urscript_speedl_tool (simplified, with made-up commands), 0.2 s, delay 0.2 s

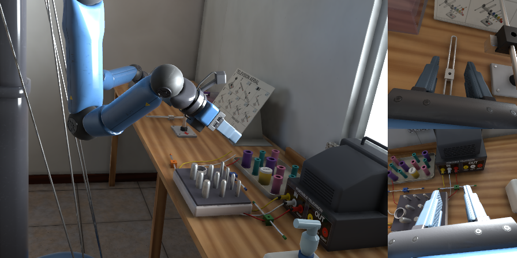R 132 326 994, 75 57 32, 39 0 -92, 40. L -56 516 1950, 77 58 24, 30 0 -95, 46. Base. Camera 610, 4 31 95, 99 -12 0

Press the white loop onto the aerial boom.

right: speedl(in_tool([0.000, 0.000, 0.000, 0.00, 0.00, 0.00]), a=5)
right: rq_move(147)
left: speedl(in_tool([-0.001, 0.002, 0.001, 0.00, 0.00, 0.00]), a=5)
left: rq_move(131)
set_base([0.000, 0.000, 0.00])
